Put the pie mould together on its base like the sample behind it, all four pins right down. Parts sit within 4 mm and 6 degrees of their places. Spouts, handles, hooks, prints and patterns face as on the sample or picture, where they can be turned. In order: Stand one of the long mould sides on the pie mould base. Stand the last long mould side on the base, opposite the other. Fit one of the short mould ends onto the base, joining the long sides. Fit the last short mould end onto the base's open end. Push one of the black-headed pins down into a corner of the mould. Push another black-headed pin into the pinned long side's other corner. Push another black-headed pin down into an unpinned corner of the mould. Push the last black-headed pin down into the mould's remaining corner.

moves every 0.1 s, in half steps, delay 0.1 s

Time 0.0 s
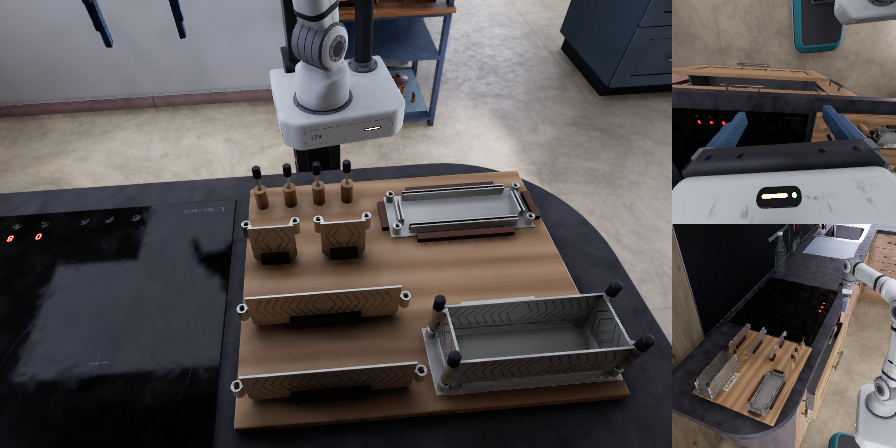C549 R419589433500600500598500520110e479536504

hold
B503500498
B512500494
B523500486
B532499478
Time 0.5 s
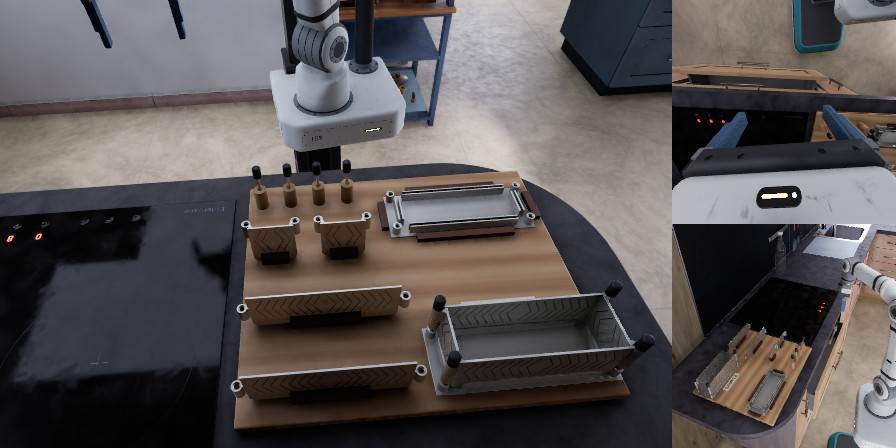C549 R419589431500600499598500520110e479536502

R499502496 B539499471
B544499467
B546498464
B543498464
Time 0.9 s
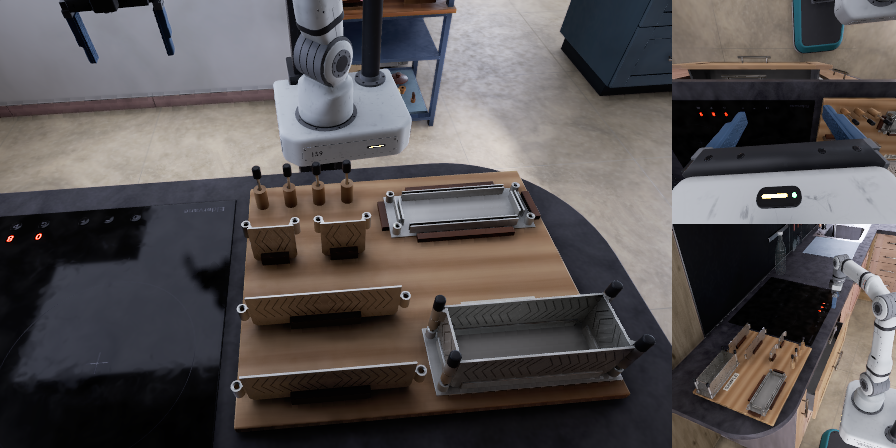C549 R417589418500600499599500514110e481536487

B537498467
B528498475
B517497485
hold
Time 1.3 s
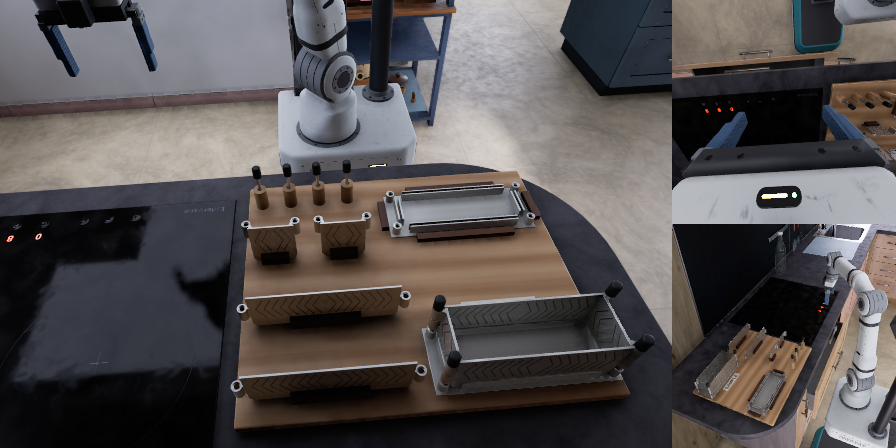C549 R413589408500600500600500507110e481536472

R501498504
hold
hold
R508504490500496500460 B500500500
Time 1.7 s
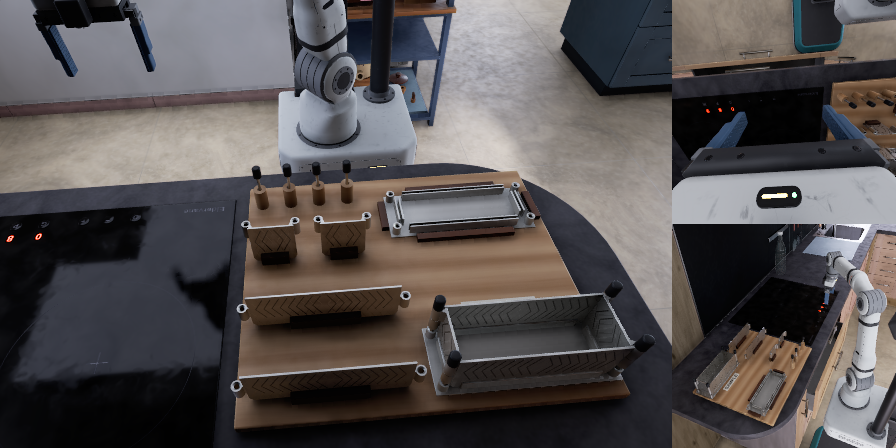C549 R413589408500600499600500507110e481536470

R518506483500488500460
R539516458500474500460
R560528433500462500460
R573534421500456500460
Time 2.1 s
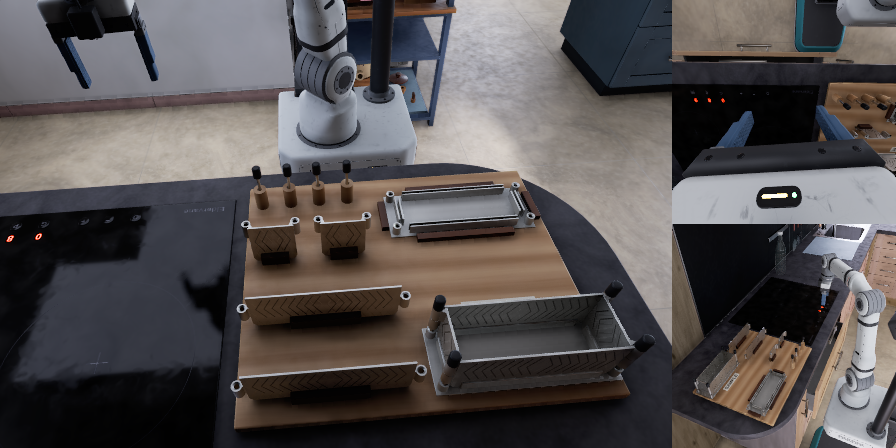C549 R418592402500600500598500520086e482536470

R578534418500452500460
R578534418501450498460
R578536416501450498460
R578538416498452499466
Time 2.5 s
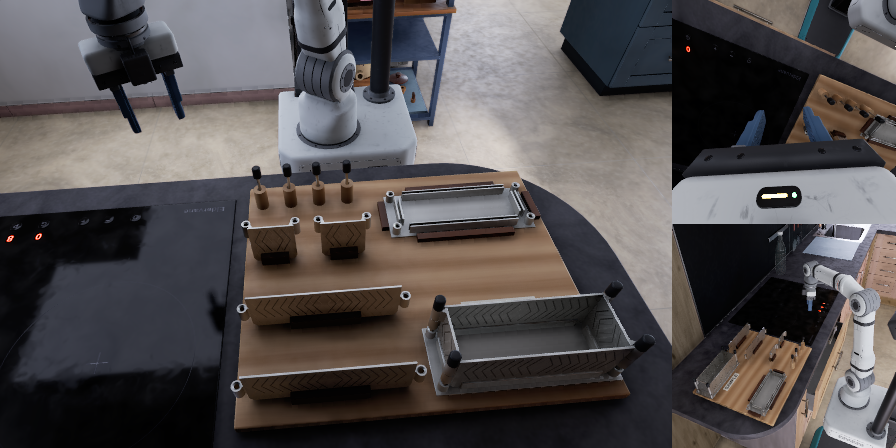C549 R435599385500600501585500553050e483537465

R578536416498452499500
R578536418501452498500
R576536416501450498500
R576536416498450499500
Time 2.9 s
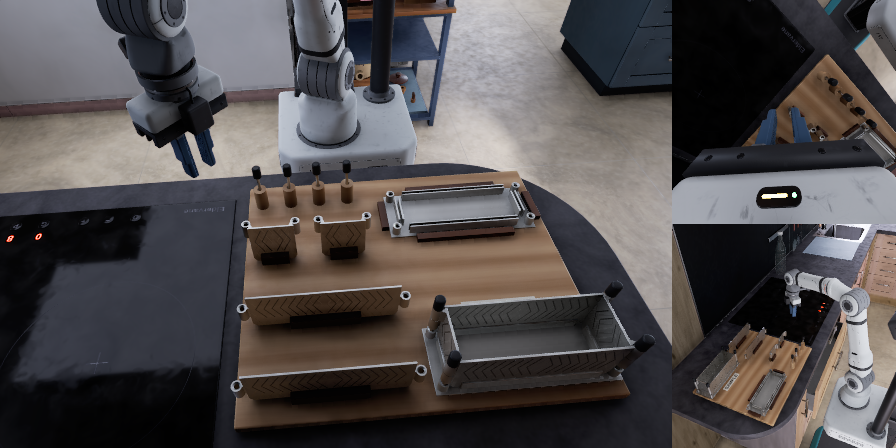C549 R452607368500600501561499579020e483539455

R578534416498452499500
R578534416498452499500
R576536416500452500500
R576538418501452498500
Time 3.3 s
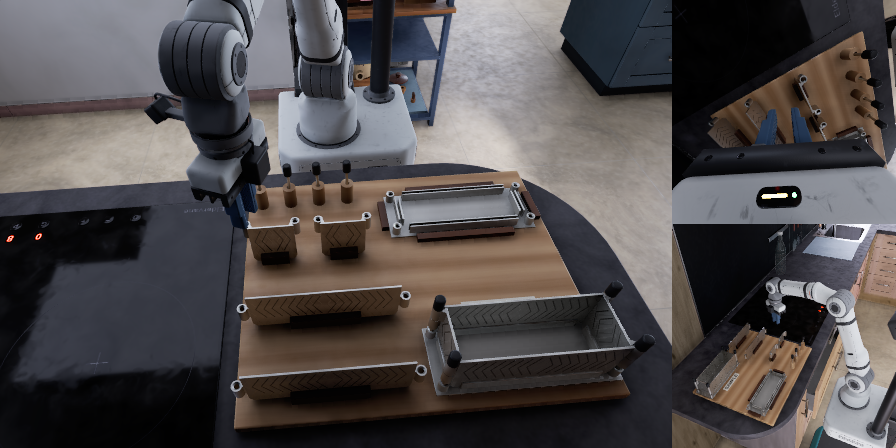C549 R469615350500600501529499596020e486543442

R574536421501452498500
R562536434498460499500
R545532452498472499500
R523524474498484499500
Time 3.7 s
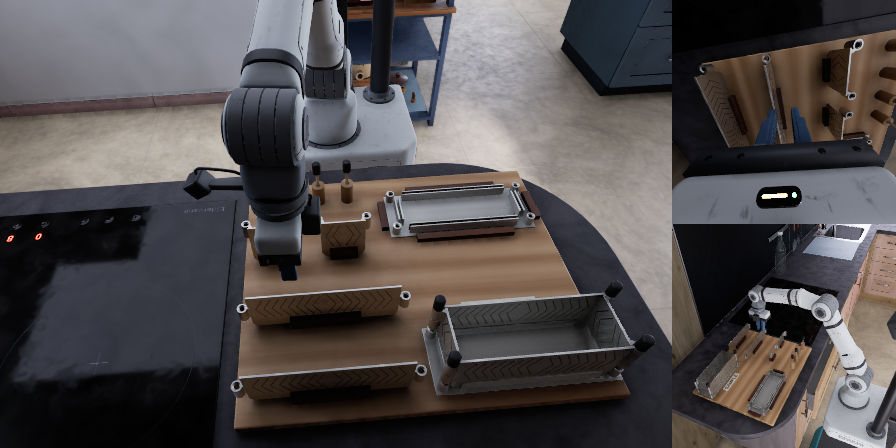C549 R483622335500600501498499600020e490551427

R508514490
hold
hold
hold
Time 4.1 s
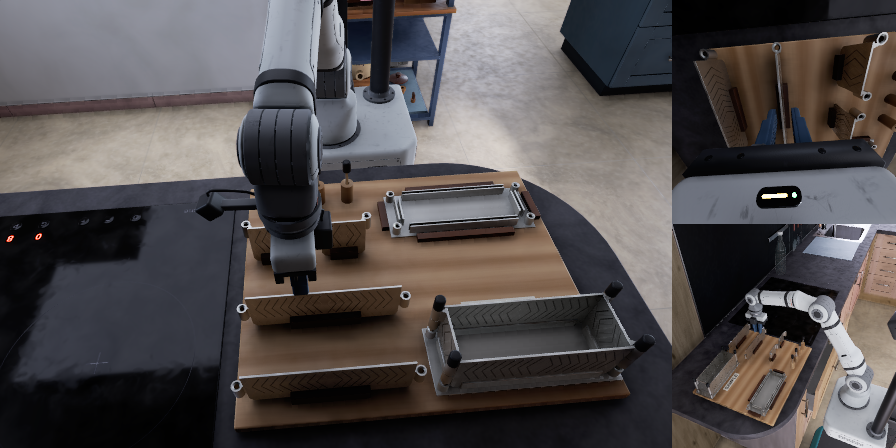C549 R485625333500600501493499600020e491553424

hold
R497514497
R496530494498502499500
R497544495
R499548497
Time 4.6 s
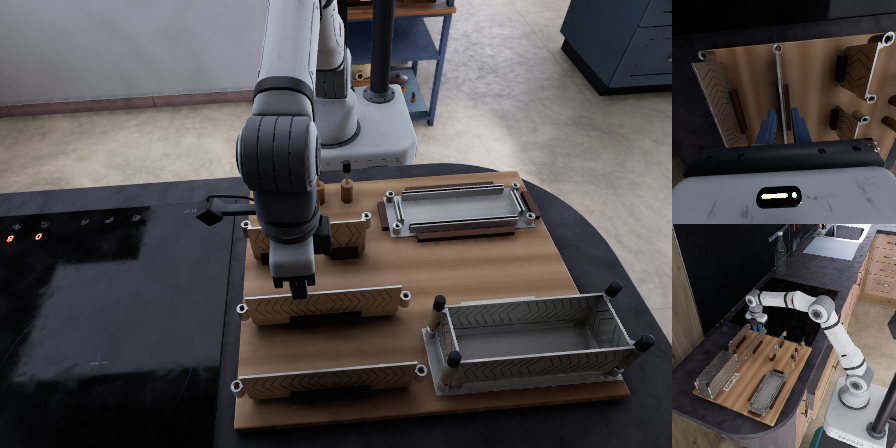C549 R485628332500600500494500600020e491554423

R500542500
R500532500
R499518502
hold
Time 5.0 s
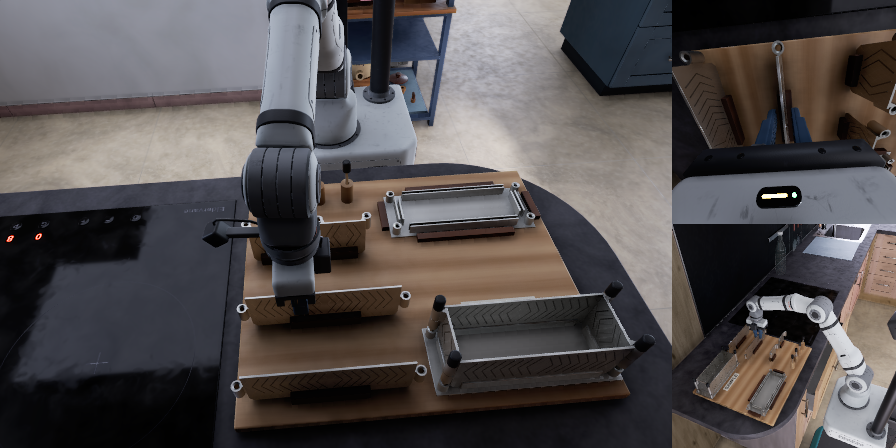C549 R485637332500600500494500600020e490555421

hold
R500498500
R500498500500500500480
hold
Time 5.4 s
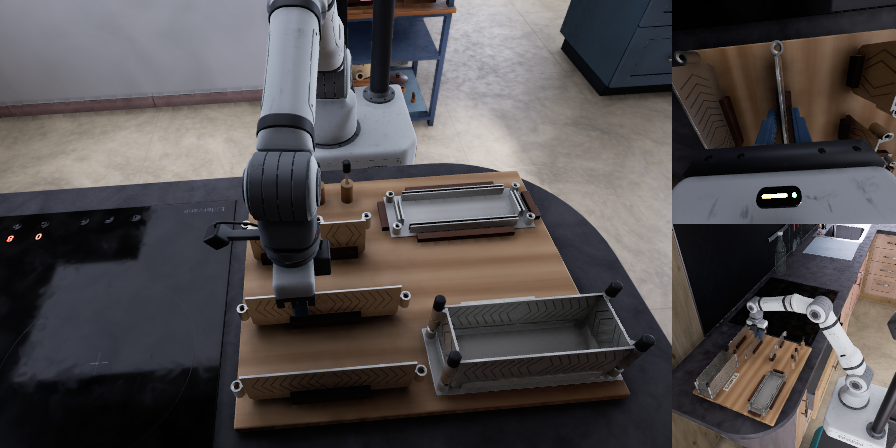C549 R484638332500600500494500600020e490555421

hold
hold
hold
hold
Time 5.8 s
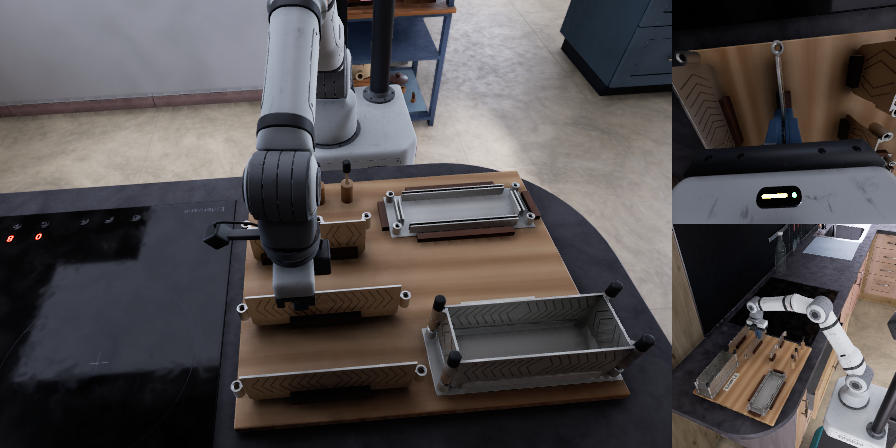C549 R484638332500600500494500600003e490555421

R500498500
R500488500
R502474501
R504450501
R511430506
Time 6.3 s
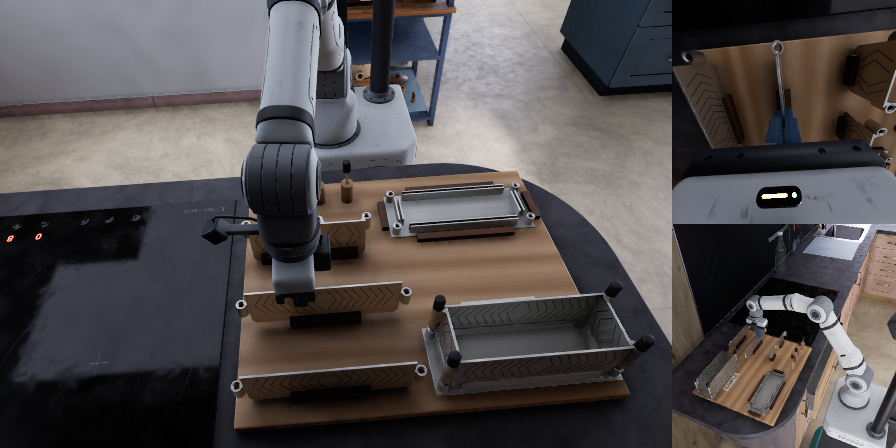C549 R485634332500600500494500600003e490555422

R531420521
R553422538
R572438551
R582458559
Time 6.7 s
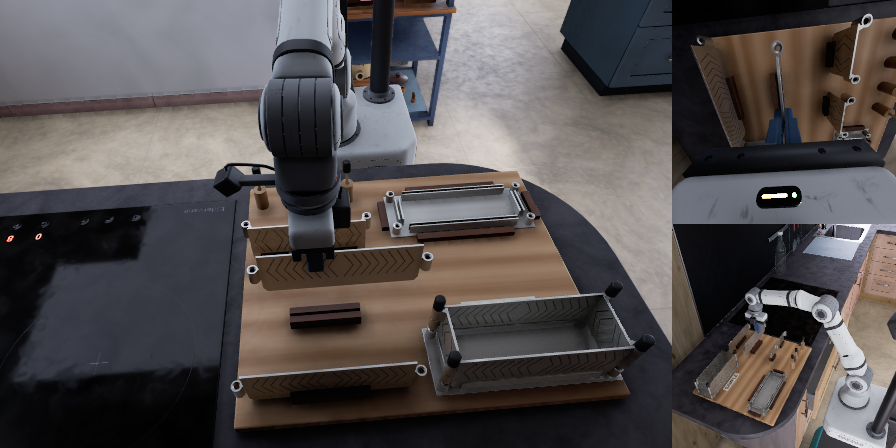C549 R493618337500600499494501600003e493550428

R587480560
R587492560
R587498560
R587498560
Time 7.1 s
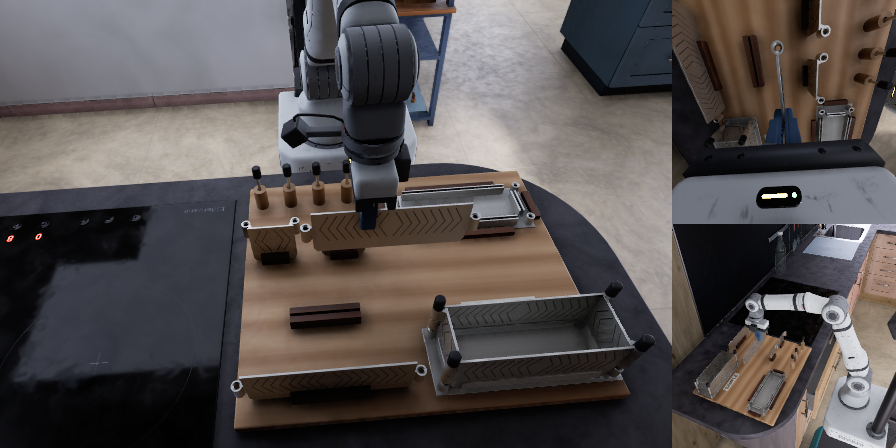C549 R511614350500600500494500600003e499544440

R587500562
R587500562
R587504560
R586512558
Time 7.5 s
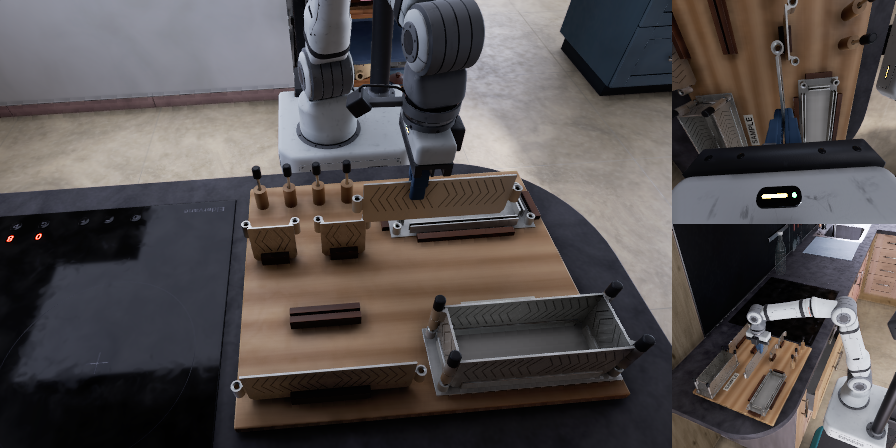C549 R529615364500600500494500600003e503540450

R577530553
R563546544
R537556527
R517556512
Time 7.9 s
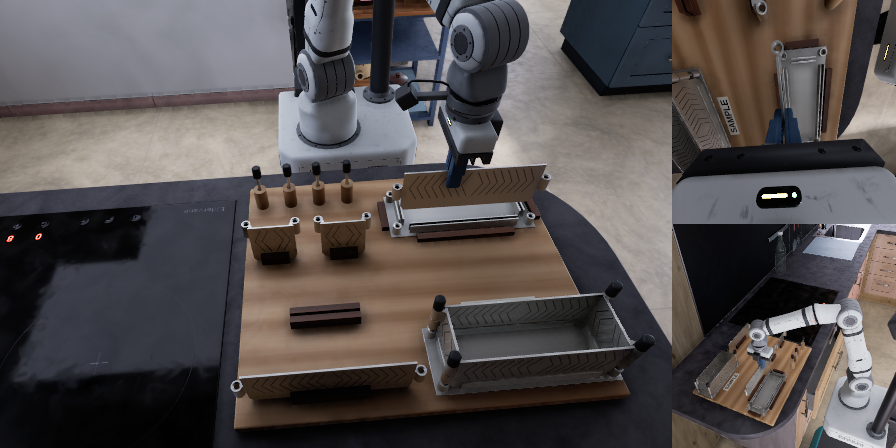C549 R544622374500600500494500600003e506539455

R505542504
R499524502
R499508502
hold
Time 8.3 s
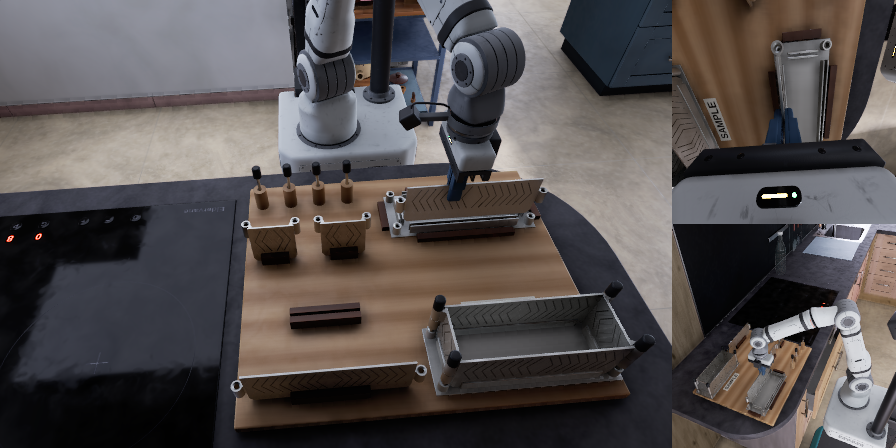C549 R545630375500600500494500600003e507540454

hold
R501502498
R499506497501498498500
R498512499
R500518500
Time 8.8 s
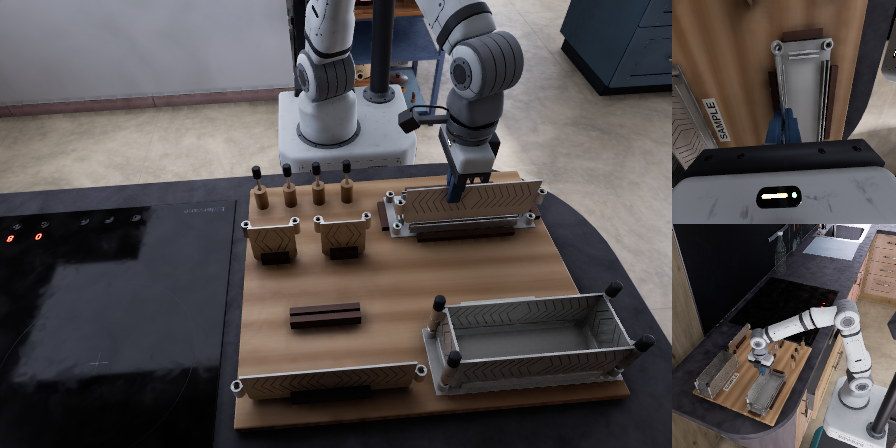C549 R545631375501600500493500600003e508540453

R502520501
R500522500
R499520502
R499514502
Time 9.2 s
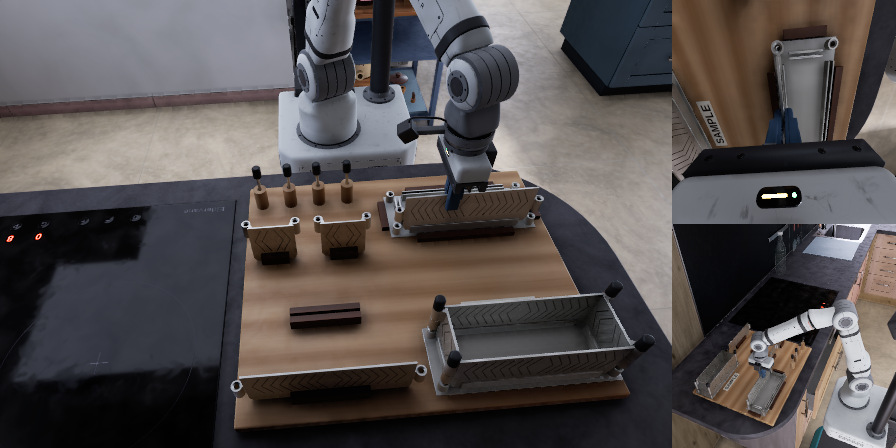C549 R545636375501600500493500600003e508540452

R500506500
R500502500
hold
hold
R500502500500500500517
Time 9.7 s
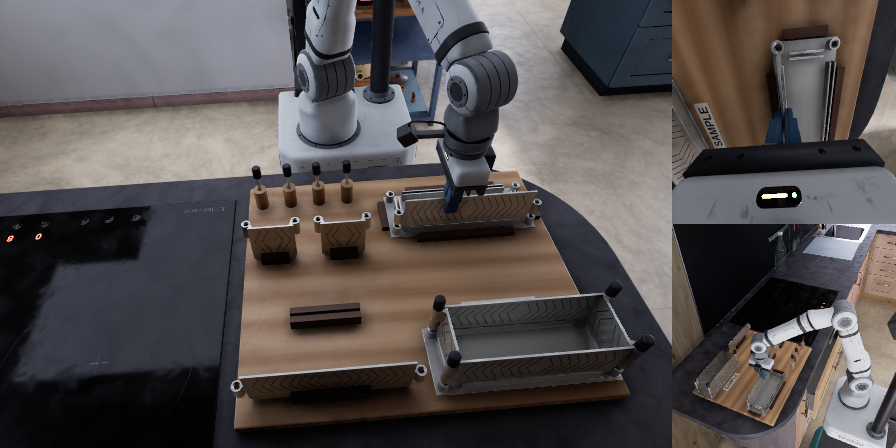C549 R545637375500600500493500600003e509541451

hold
hold
hold
hold
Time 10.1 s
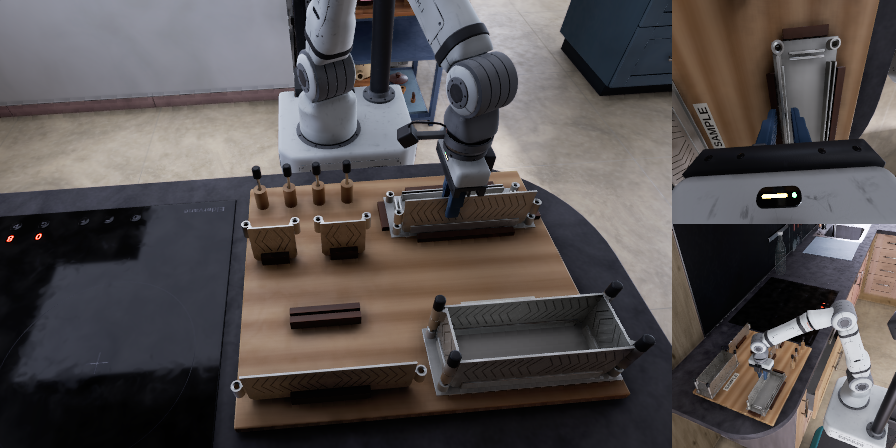C549 R545637375500600500493500600020e509541451

hold
R500492500
R500480500
R500464500
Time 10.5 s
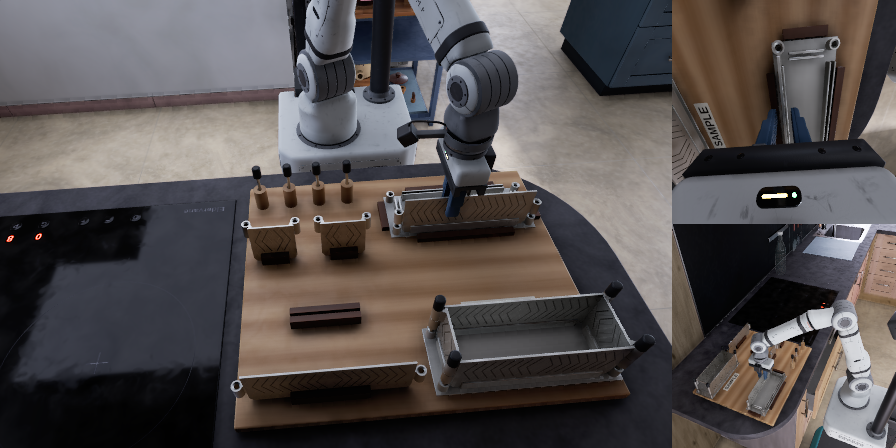C549 R545636375500600500493500600020e509541451

R498446499
R489448488
R473468468
R457488446
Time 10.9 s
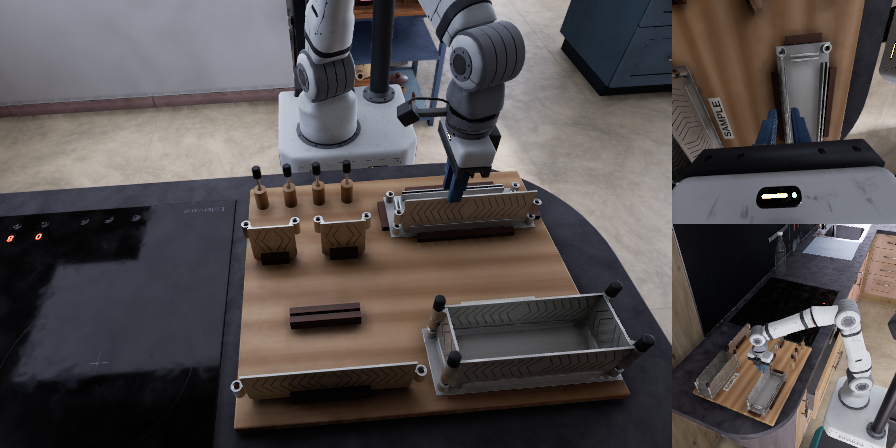C549 R544626373500600500493500600020e507540454

R441498430
R433502421
R430502420
R430502418
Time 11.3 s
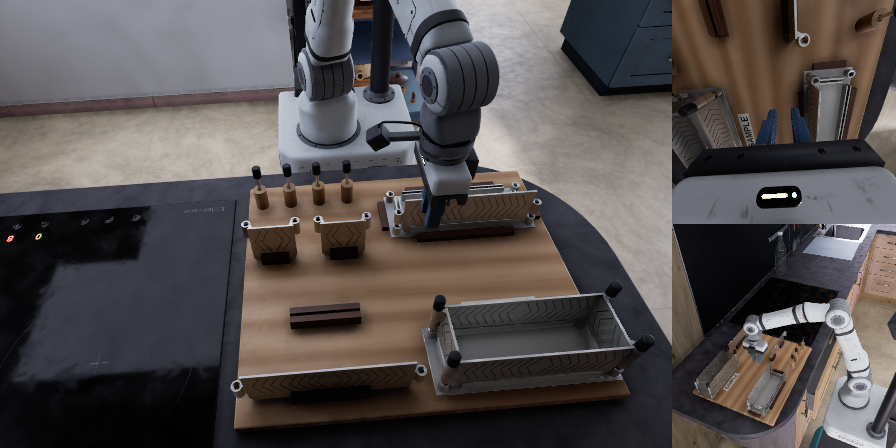C549 R531626358500600501493499600020e506543445

R430502418
R430504418
R430504418
R430502418
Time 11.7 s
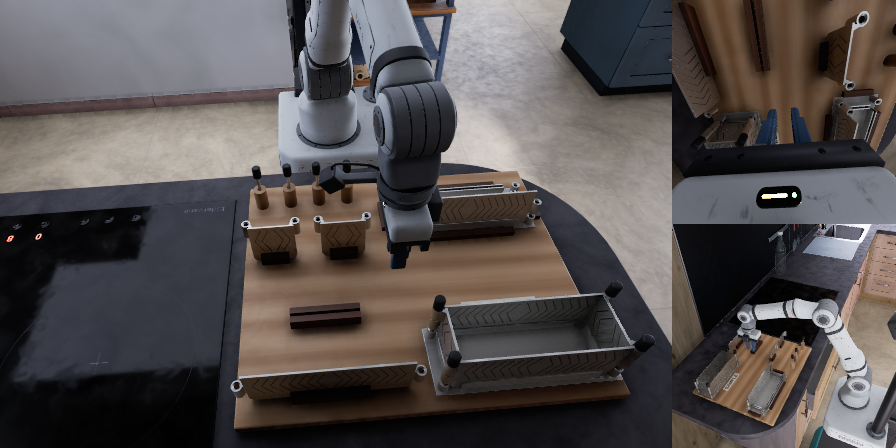C549 R517626341500600501493499600020e503549432

R430502418
R430502418
R430502418
R430502418
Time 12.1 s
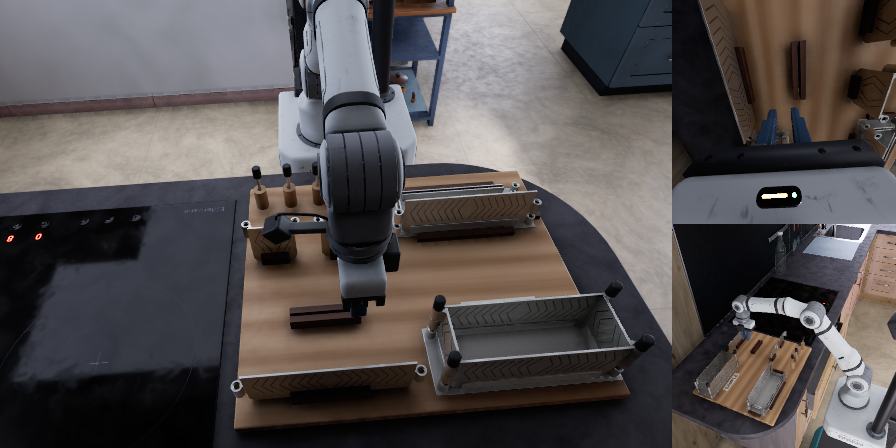C549 R502627323500600501493499600020e498559417

R431502421
R441502430
R455502445
R471500465
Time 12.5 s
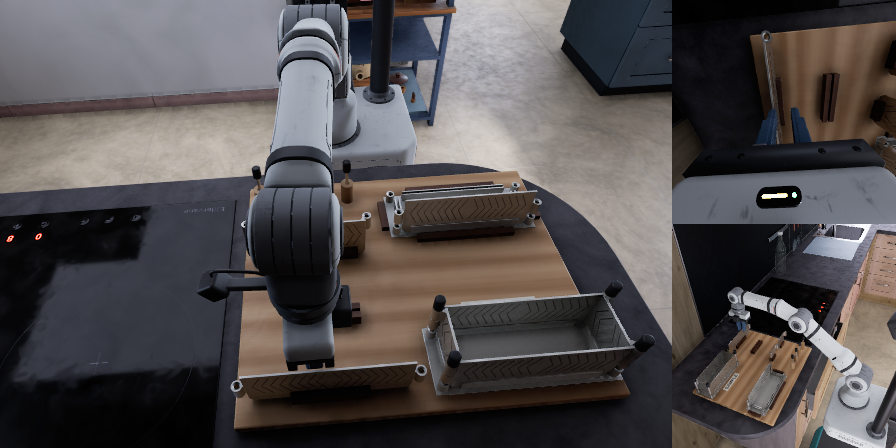C549 R489627307500600501493499600020e493577400

R488500485
hold
hold
hold
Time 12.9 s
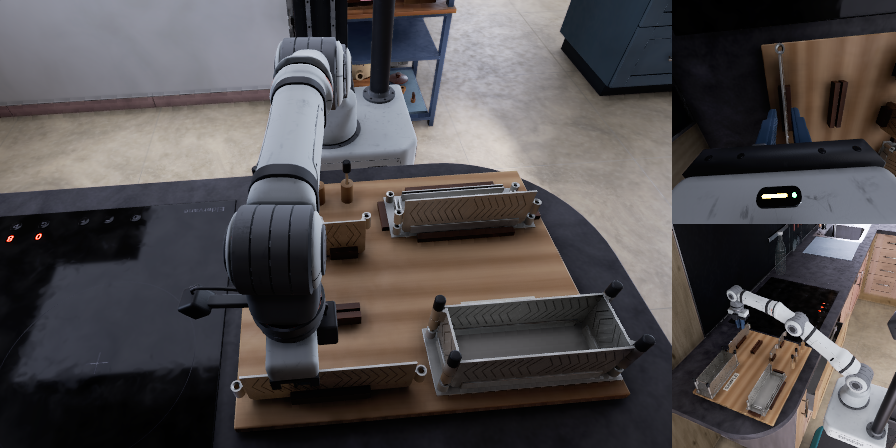C549 R486627304500600500493500600020e491585395

hold
R499510502
R499522502
R499534502
